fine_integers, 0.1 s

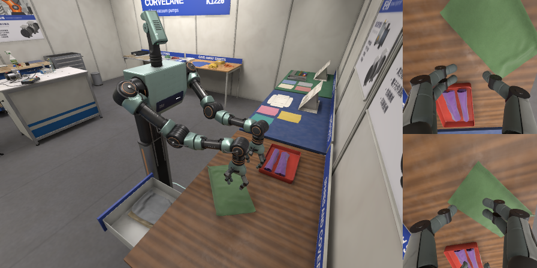R 621 -102 1003, 1 0 -100, -99 13 -1, 47, tips 0 -33 145, 12 31 146, -12 31 147. L 640 98 1004, 1 0 -100, -99 11 0, 47, tips 0 32 145, 12 -31 147, -12 -31 147. Base. Camera 840 -711 1716, -48 69 -55, 83 56 -2
62087,-10195,100261,-20648,23627,-66,4662,0,-3258,14533,1152,3097,14632,-1151,3131,14652,63983,9765,100357,-20973,23323,-32,4658,0,3242,14528,1152,-3122,14653,-1151,-3131,14693,0,0,0

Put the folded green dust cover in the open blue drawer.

62102,-10277,100232,-20647,23629,-63,4649,0,-3268,14529,1152,3108,14626,-1151,3165,14643,64004,9673,100361,-20975,23324,-28,4656,0,3253,14524,1151,-3162,14644,-1152,-3141,14686,-57,278,-53
